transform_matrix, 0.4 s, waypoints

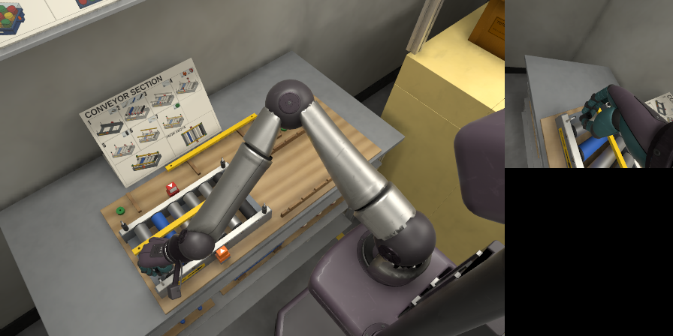R 410 429 182, 4 4 -100, 72 69 6, 6, tips 14 36 123, 23 57 125, 6 58 124, -10 43 56, -22 42 51. Base. Camera 8 420 1130, 44 -33 -83, -61 -79 -1
matrix: -0.694 0.719 0.043 0.410 0.720 0.693 0.037 0.429 -0.003 0.057 -0.998 0.182; gripper: 0.006; thumb: 0.014 0.036 0.123; index: 0.023 0.057 0.125; middle: 0.006 0.058 0.124; ring: -0.010 0.043 0.056; little: -0.022 0.042 0.051
base: 0.000 0.000 0.000

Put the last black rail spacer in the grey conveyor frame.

matrix: -0.715 0.697 0.044 0.410 0.699 0.714 0.047 0.441 0.002 0.065 -0.998 0.176; gripper: 0.000; thumb: 0.015 0.048 0.120; index: 0.022 0.051 0.122; middle: 0.006 0.054 0.122; ring: -0.011 0.042 0.056; little: -0.021 0.041 0.051
